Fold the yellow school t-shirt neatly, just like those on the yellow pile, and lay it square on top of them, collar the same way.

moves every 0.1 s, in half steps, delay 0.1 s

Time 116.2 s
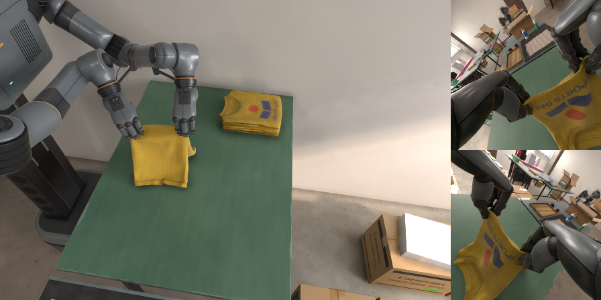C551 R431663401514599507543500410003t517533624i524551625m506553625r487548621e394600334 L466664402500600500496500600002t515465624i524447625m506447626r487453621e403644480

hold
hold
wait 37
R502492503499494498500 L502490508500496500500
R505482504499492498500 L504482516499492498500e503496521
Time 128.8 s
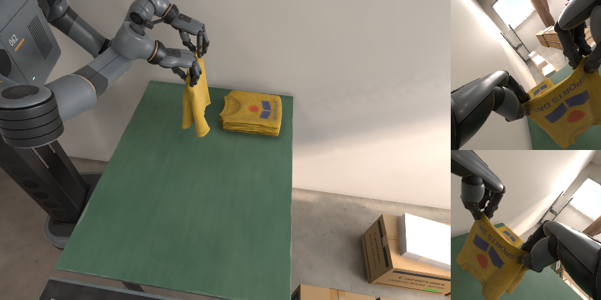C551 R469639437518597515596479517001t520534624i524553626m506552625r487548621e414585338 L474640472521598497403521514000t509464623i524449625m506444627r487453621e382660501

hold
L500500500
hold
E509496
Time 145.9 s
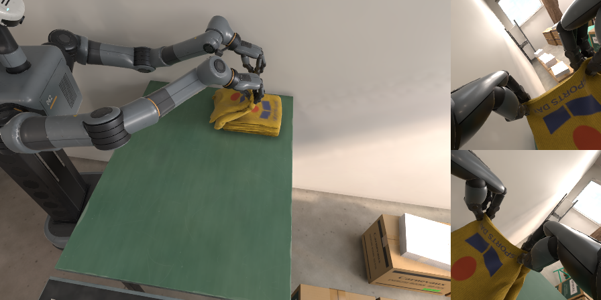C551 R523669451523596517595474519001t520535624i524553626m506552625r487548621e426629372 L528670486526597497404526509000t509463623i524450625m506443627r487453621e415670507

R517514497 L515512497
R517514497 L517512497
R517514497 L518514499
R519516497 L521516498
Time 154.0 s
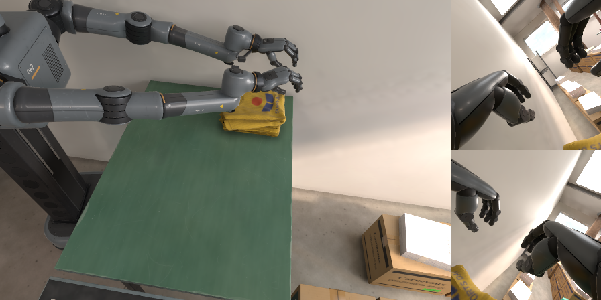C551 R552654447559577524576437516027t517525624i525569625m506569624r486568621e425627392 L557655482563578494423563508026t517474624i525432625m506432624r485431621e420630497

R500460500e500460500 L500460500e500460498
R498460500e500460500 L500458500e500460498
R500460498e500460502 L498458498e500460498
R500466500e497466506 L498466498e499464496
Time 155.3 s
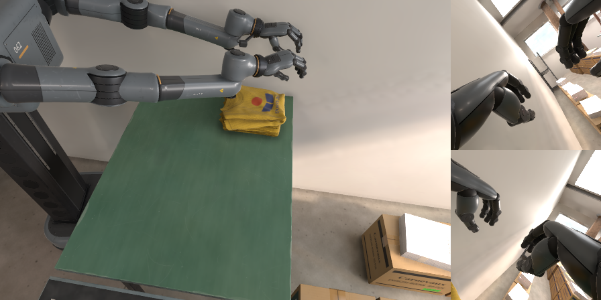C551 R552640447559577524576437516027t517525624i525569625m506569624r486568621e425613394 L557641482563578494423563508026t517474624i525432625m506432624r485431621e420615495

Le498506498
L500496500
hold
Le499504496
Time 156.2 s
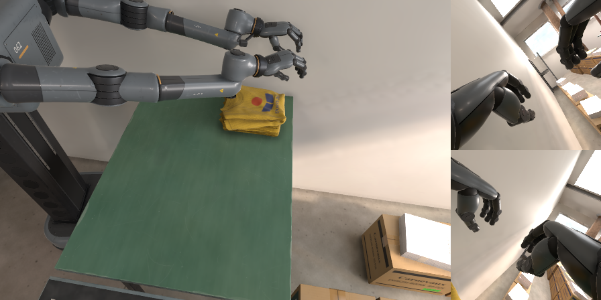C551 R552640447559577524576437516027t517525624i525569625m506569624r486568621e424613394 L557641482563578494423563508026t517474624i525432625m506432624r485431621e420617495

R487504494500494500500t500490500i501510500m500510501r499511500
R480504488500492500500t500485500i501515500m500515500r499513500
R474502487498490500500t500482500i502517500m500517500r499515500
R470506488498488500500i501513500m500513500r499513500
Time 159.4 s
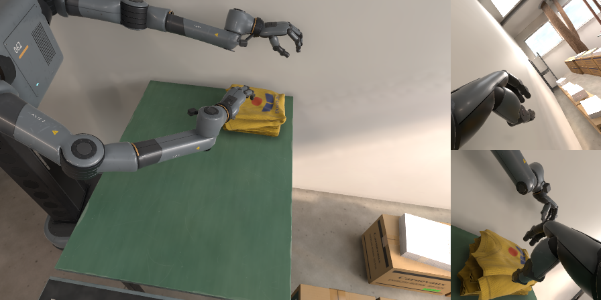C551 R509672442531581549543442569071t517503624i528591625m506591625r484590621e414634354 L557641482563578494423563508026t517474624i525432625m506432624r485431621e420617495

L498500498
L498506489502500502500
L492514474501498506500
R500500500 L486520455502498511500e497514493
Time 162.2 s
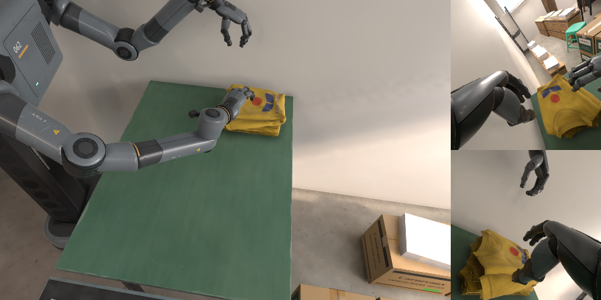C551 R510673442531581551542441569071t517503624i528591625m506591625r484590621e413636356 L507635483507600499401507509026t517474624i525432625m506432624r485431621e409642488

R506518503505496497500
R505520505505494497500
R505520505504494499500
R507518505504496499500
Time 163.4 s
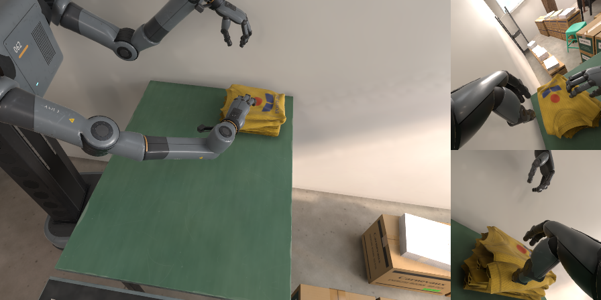C551 R513684446529574560532433567071t517503624i528591625m506591625r484590621e415641377 L507635483507600499401507509026t517474624i525432625m506432624r485431621e409642488

R500502500500500498500
hold
R500500500
hold
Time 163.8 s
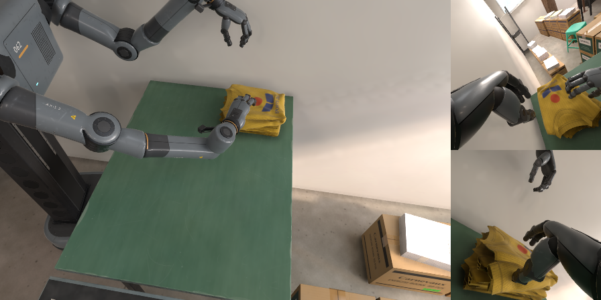C551 R513685447529574561531433567071t517503624i528591625m506591625r484590621e415640379 L507635483507600499401507509026t517474624i525432625m506432624r485431621e409642488

hold
L500498500
R500498500
Re501510486 Le505504497
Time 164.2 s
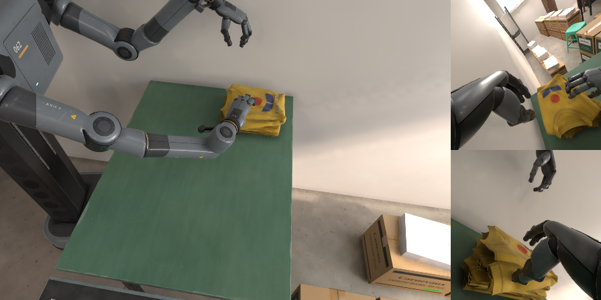C551 R514685447529574561531433567071t517503624i528591625m506591625r484590621e415640379 L507635483507600499401507509026t517474624i525432625m506432624r485431621e409641488

R500498500e500520476 Le509508497
Re501526472 Le511512498
Re501526472 L500496500e512512500
Re501528470 L498498500e514514501
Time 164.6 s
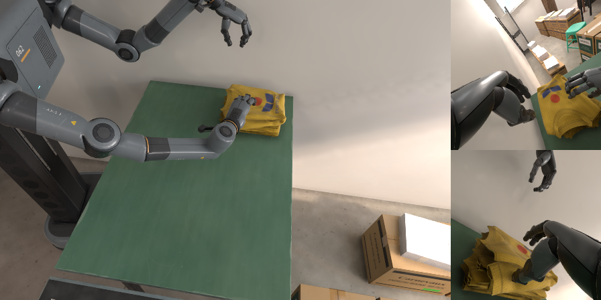C551 R514685447529574561531433567071t517503624i528591625m506591625r484590621e415644375 L507635483507600499401507509026t517474624i525432625m506432624r485431621e410643487

Re503530470 Le514514501
Re503530472 Le514514501
R500498500e502528476 Le514514501
Re504526478 Le513512498
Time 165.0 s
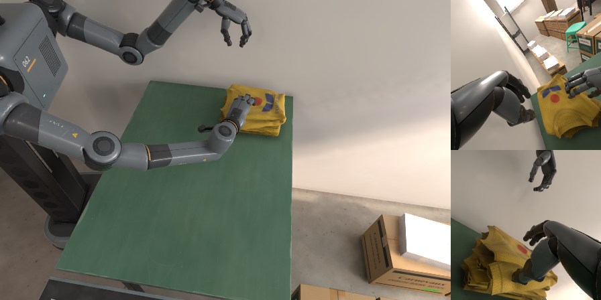C551 R514685447529574561531433567071t517503624i528591625m506591625r484590621e416650369 L507635483507600499401507509026t517474624i525432625m506432624r485431621e413646488

Re503524482 Le513512498
Re502520486 L500500500e510510500
Re502516488 Le508508501
R498500500e501512492 Le506506501
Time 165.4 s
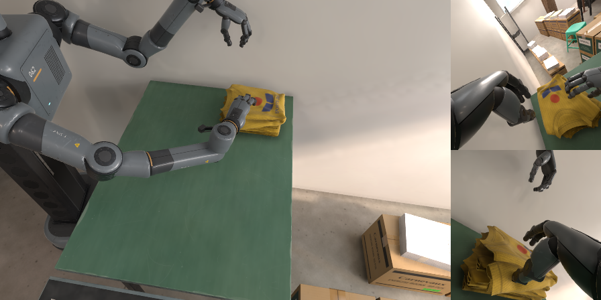C551 R514685447529574561531433567071t517503624i528591625m506591625r484590621e417655365 L507635482507600499401507509026t517474624i525432625m506432624r485431621e416649487

R498502500e501508494
hold
hold
hold
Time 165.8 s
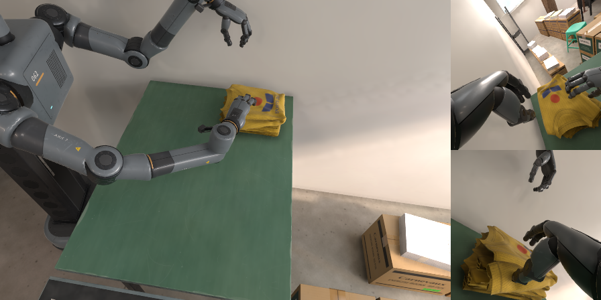C551 R514685447529574561531433567071t517503624i528591625m506591625r484590621e417657363 L507635483507600499401507509026t517474624i525432625m506432624r485431621e416650488

R499502504
R501502508
R502502511
R502500511
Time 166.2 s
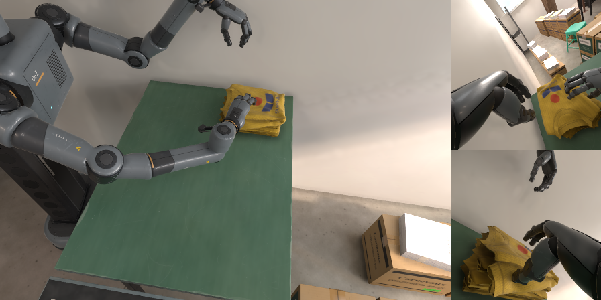C551 R514685448529574561531433567071t516503624i528591625m506591625r484590621e417657364 L507635483507600499401507509026t517474624i525432625m506432624r485431621e416650488

R502500513
R501498514
R501498514
R502498513
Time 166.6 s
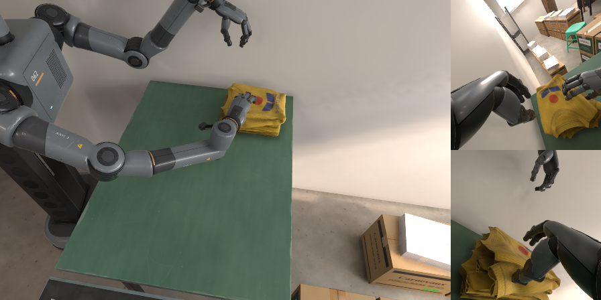C551 R514685451529574561531433567072t516502624i528591625m506591625r484590621e418656366 L507635482507600500401507509026t517474624i525432625m506432624r485431621e416650488

R500498510
R500498510t501501500
R502498513
R502500513t501502500
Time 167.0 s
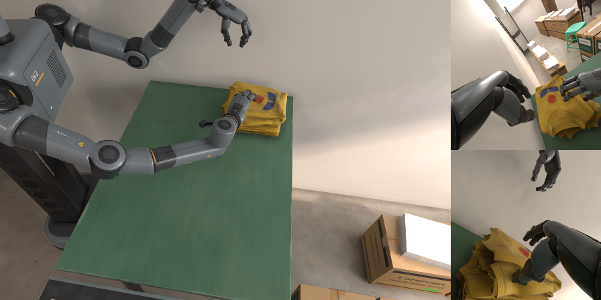C551 R514684453529574561531433567072t517502624i528591625m506591625r484590621e418656368 L507635482507600500401507509026t517474624i525432625m506432624r485431621e416650488

R502500513t500502500
R502500511t500502500
R501500506t500502500
Rt500502500
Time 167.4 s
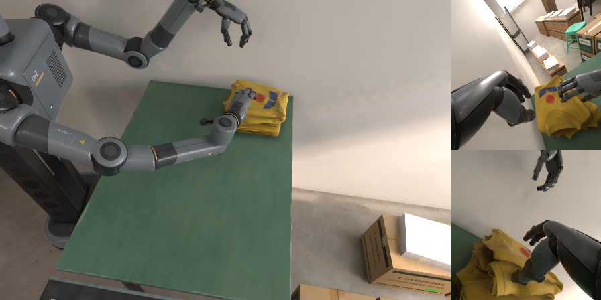C551 R515684455529574561531433567071t517503624i528591625m506591625r484590621e419656370 L507635483507600499401507509026t517474624i525432625m506432624r485431621e416650488

Rt500502500
Rt500501500
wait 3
R500502502
hold
hold
R498500498 L500504500t500502500i500498500m500498500r500498500
R499498496 L502508500t500508500i501493500m500493500r499493500e498506514
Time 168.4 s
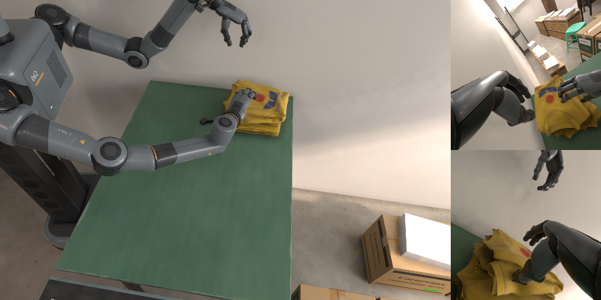C551 R514685455529574561531433567071t517503624i528591625m506591625r484590621e419656370 L507635482507600499401507509026t517474624i525432625m506432624r485431621e416650488

R499496492 L504516501t500513500i501487500m500487500r499488500e499506516
R497496491 L508522503500498502500t500517499i502484500m500484500r499484500e497508516
R496496489t500499500 L510528502t500518499i502482500m500482500r499484500e496508520
R498496489 L510534502t500519500i502482500m500482500r498482500e493514527
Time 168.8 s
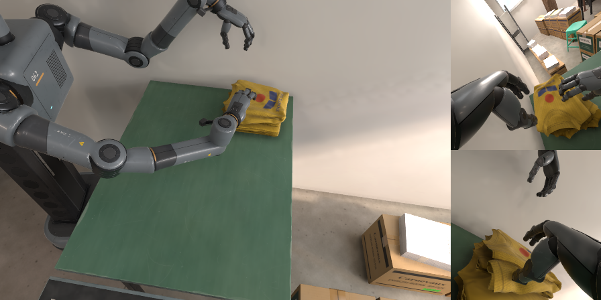C551 R514684454529574561531433567070t517504624i528591625m506591625r484590621e418656368 L508639483506600500401506508055t517488624i527417625m506417625r484417621e416651490

R498494489 L512538502500498502500t500513500i501488500e491514529
R496494487 L512544502e493512527
R497494485 L516546503500498502500e493512517
R496496487 L516548503
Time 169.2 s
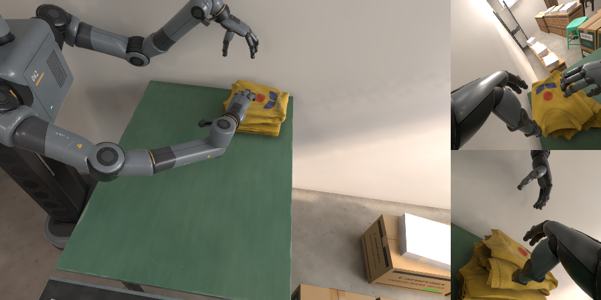C551 R514683451529574561531433567071t517503624i528591625m506591625r484590621e418656365 L511647483505600500400505507085t517504624i528402625m506402625r483402621e414654496

R497496485 L516552503500498502500
R497494485 L516552503
R496494487 L516554503500496502500
R496494487 L516554503
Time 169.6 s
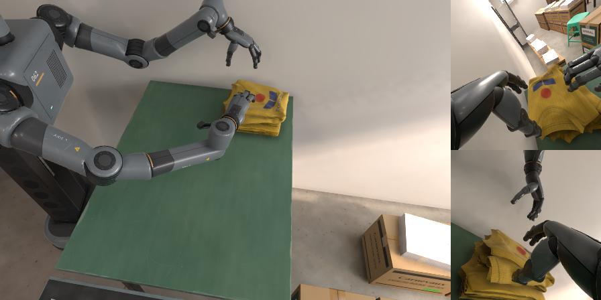C551 R513682448529574561531433567071t517503624i528591625m506591625r484590621e417656362 L514659484503600500400503506085t517504624i528402625m506402625r483402621e413657497

R496496487 L518552503502498502500
R496496487 L516550503502498502500
R497496485 L516548503
R494496487 L514544502500498500500
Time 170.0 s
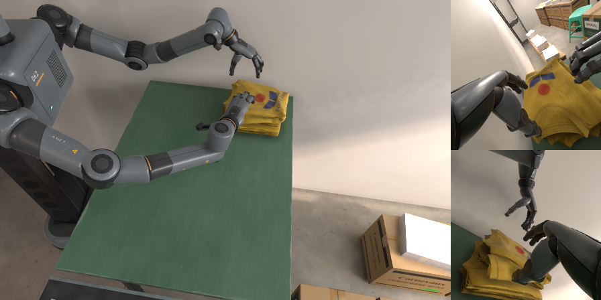C551 R512681445529574561531433567071t517503624i528591625m506591625r484590621e417655359 L518670485501600500400501504085t517504624i528402625m506402625r483402621e412658496

R494496489 L512540502500498502500
R496496487 L510536502
R498496489 L510530502500498500500
R497498491 L508526501
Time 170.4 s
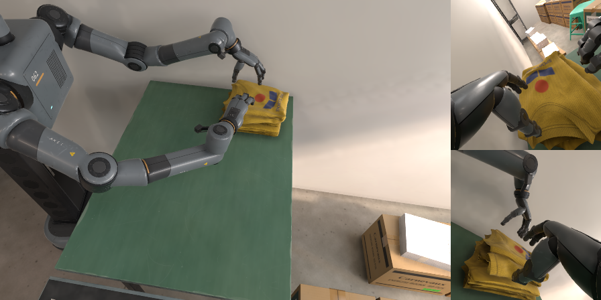C551 R511680442529574561531433567071t517503624i528591625m506591625r484590621e416655356 L520678485500600500400500503085t517504624i528402625m506402625r483402621e412659495

R497498491 L506516501
R497498491 L502510502
R499498496 L500504500
hold
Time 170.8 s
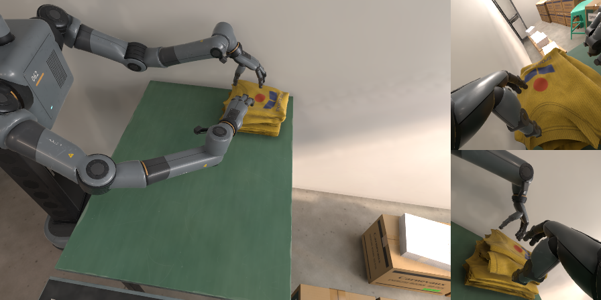C551 R511680441529574561531433567071t517503624i528591625m506591625r484590621e415655355 L521682486500600500400500502085t517504624i528402625m506402625r483402621e412659495

hold
hold
L500502500
L500506500
L500512500
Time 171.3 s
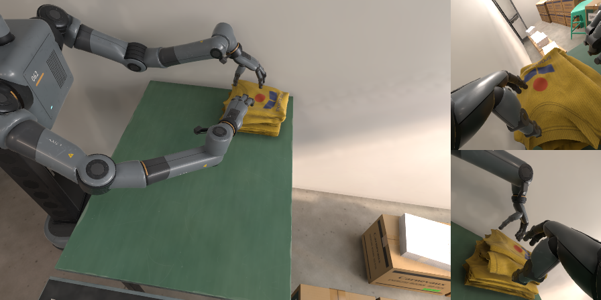C551 R511680441529574561531433567071t517503624i528591625m506591625r484590621e415655355 L521682486500600500400500502085t517504624i528402625m506402625r483402621e412659495

L500516500
L500514500
L500510500
L500506502
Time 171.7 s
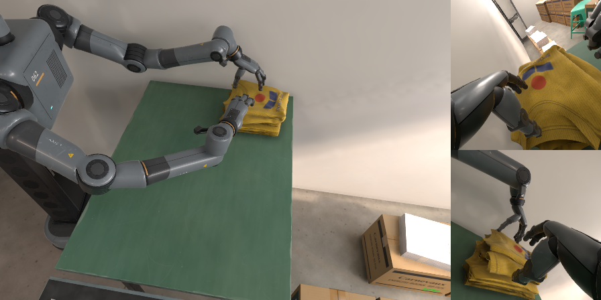C551 R511680441529574561531433567071t517503624i528591625m506591625r484590621e415655355 L521685486500600500400500502085t517504624i528402625m506402625r483402621e411660495

hold
hold
hold
L500502500
L500504500
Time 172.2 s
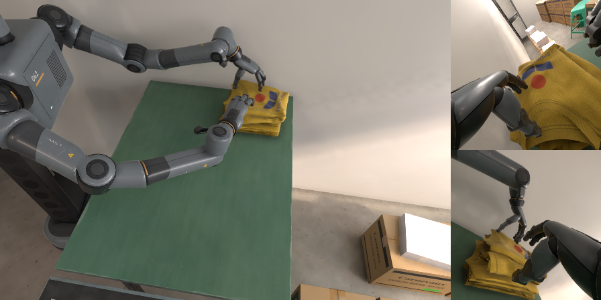C551 R511680441529574561531433567071t517503624i528591625m506591625r484590621e415655355 L521686486500600500400500502085t517504624i528402625m506402625r483402621e411660495

L498508500
L498508500
L500508500
L500506500
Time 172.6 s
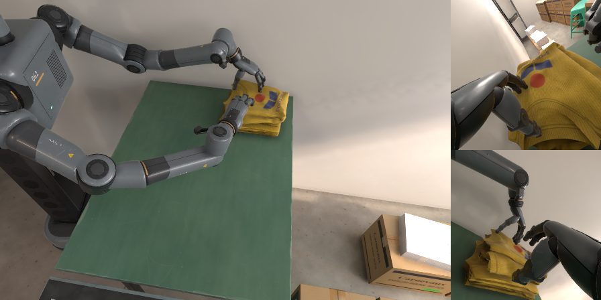C551 R511680441529574561531433567071t517503624i528591625m506591625r484590621e415655355 L521687486500600500400500502085t517504624i528402625m506402625r483402621e411661495

hold
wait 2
L500502500
L500504500
L500506498
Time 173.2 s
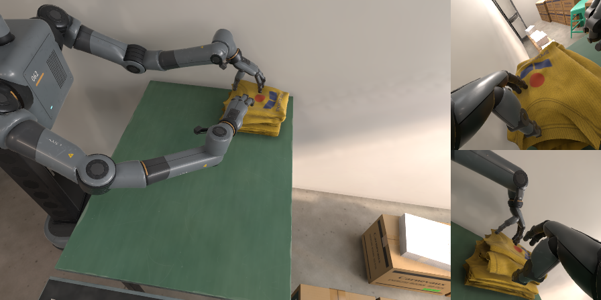C551 R511680441529574561531433567071t517503624i528591625m506591625r484590621e415655355 L521688486501600500400501502085t517504624i528402625m506402625r483402621e410661495

L500508498e501498508
L500506500
L500506502
L500504500500500502500
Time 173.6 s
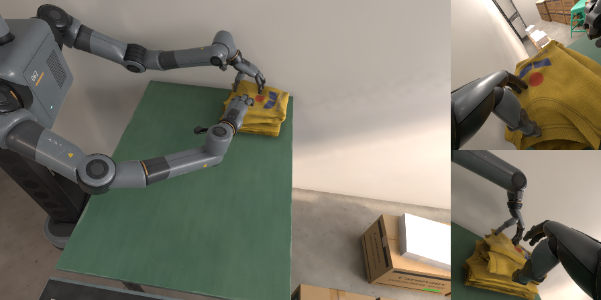C551 R511680441529574561531433567071t517503624i528591625m506591625r484590621e415655355 L521690486501600500400501502085t517504624i528402625m506402625r483402621e410661496

hold
hold
Li500500499
hold
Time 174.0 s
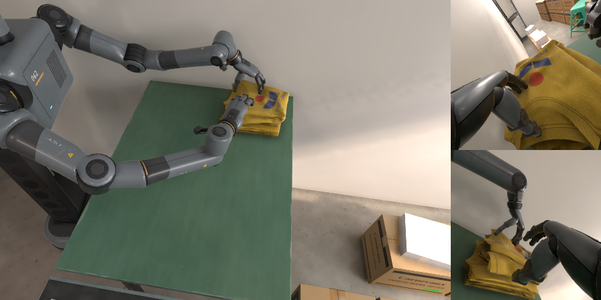C551 R511680441529574561531433567071t517503624i528591625m506591625r484590621e415655355 L521690486500600500400500502085t517504624i528402625m506402625r483402621e410661496

hold
L498504500500500498500
hold
L500504500498500498500i500501501
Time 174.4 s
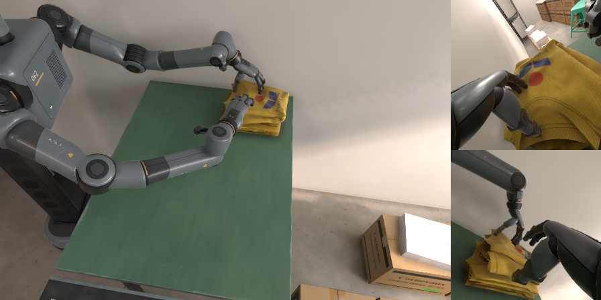C551 R511680441529574561531433567071t517503624i528591625m506591625r484590621e415655355 L521690486501600500400501502086t517504624i528402624m506402625r483402621e410662496

L500504500498500498500
L498504498
L498504498500498500500
L497504493i500501500
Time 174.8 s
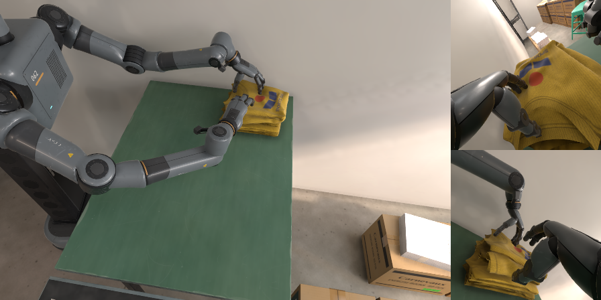C551 R511680441529574561531433567071t517503624i528591625m506591625r484590621e415655355 L521690486503600500400503502086t517504624i528402625m506402624r483402621e409663496

L496502491500496502500
L496502491
L496502491500498502500m500501500
L496502491500498500500i500502501
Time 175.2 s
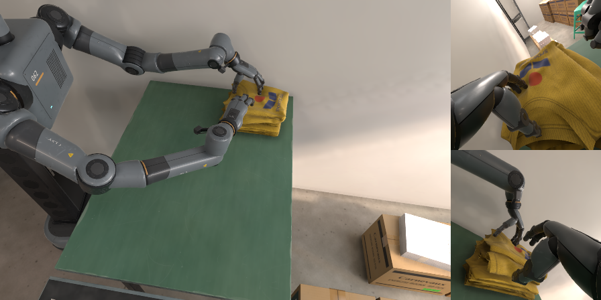C551 R511680441529574561531433567071t517503624i528591625m506591625r484590621e415655355 L521690484503600500400503500086t517504624i528402624m506401624r483402621e409664496

R500500498 L497502491e499502506
Le501498508
L498502498
R500500500
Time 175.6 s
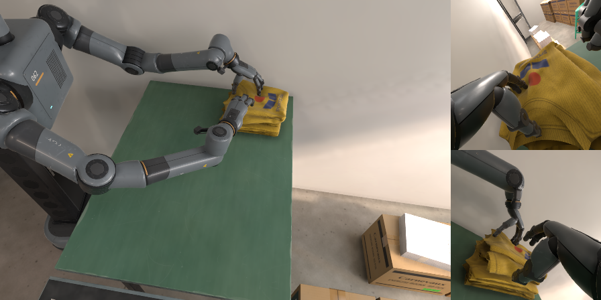C551 R511680441529574561531433567071t517503624i528591625m506591625r484590621e415655355 L520690483504600500400504498085t517504624i528402625m506402624r483402621e408664496

hold
Li500502500
Lm500501501
R500500502 L500504500500500502500
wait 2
R499502504t500501500m500499500 Lm500501500
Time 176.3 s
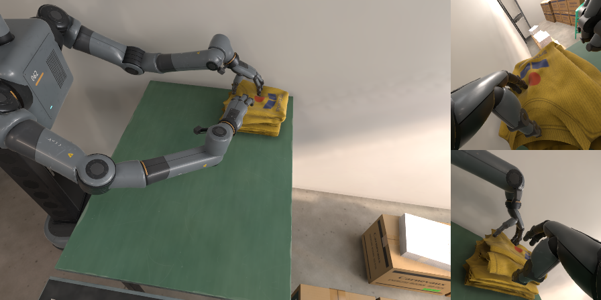C551 R511680441529574561531433567071t517503624i528591625m506591625r484590621e415655355 L520690483503600500400503498085t517504624i528403625m506402625r483402621e408664496

R499504508502500500500t500507500i499494500m500493500r501494500
R498508510t500512500i499489500m500488500r501489500 L498506500500500500500
R498508510502500498500t500512500i499489500m500488500r501489500
R496508511504500499500t500509500i499490500m500495500r501494500 L498508500500502500500
